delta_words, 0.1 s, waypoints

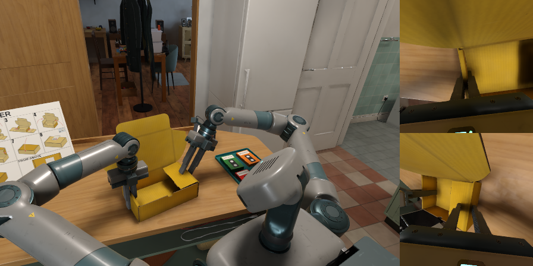R -25 652 842, -41 87 -28, 72 50 49, 34. L -222 710 709, -1 100 1, 83 1 56, 9. Base. Camera 1631, 2 49 87, 100 -5 0

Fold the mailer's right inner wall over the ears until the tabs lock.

R left 10 down 20 near 5 tipaway 14 tipright 19 open 7 L down 6 tipright 1 close 3 B500500500
